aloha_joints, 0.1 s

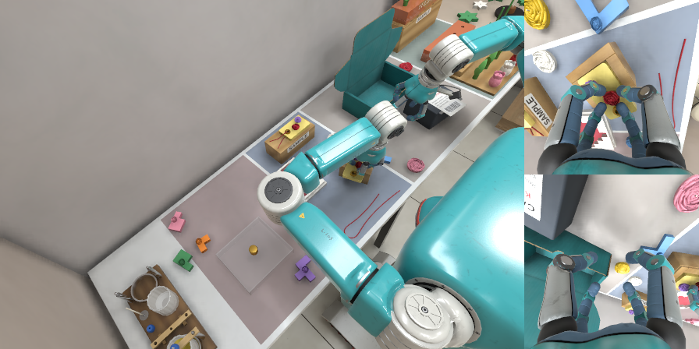R joints 75 75 -48 135 89 -93 3, 387 -251 125, 30 2 -95, 26 96 10, 56, tips 0 -35 123, 34 0 123, 0 34 123, -34 0 123. L joints 92 20 -65 106 -99 97 -46, 365 -36 79, 18 -5 -98, -84 -53 -13, 25, tips 0 19 123, 20 0 123, 0 -20 123, -19 0 122. Torso joints 365. Base. Camera 110 453 822, 48 -30 -82, -67 -74 -12
[1.604, 0.348, -1.137, 1.848, -1.733, 1.695, -0.799, 0.20, 0.000, 0.019, 0.123, 0.020, 0.000, 0.123, 0.000, -0.020, 0.123, -0.019, 0.000, 0.122, 1.304, 1.310, -0.844, 2.357, 1.554, -1.627, 0.051, 0.44, 0.000, -0.035, 0.123, 0.034, 0.000, 0.123, 0.000, 0.034, 0.123, -0.034, 0.000, 0.123, 0.365, 0.000, 0.000, 0.000]

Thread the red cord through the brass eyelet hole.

[1.606, 0.346, -1.136, 1.845, -1.732, 1.696, -0.799, 0.21, 0.000, 0.020, 0.123, 0.020, 0.000, 0.123, 0.000, -0.020, 0.124, -0.020, 0.000, 0.123, 1.304, 1.310, -0.843, 2.357, 1.554, -1.627, 0.051, 0.44, 0.000, -0.035, 0.123, 0.034, 0.000, 0.123, 0.000, 0.035, 0.123, -0.035, 0.000, 0.123, 0.365, 0.000, 0.000, 0.000]
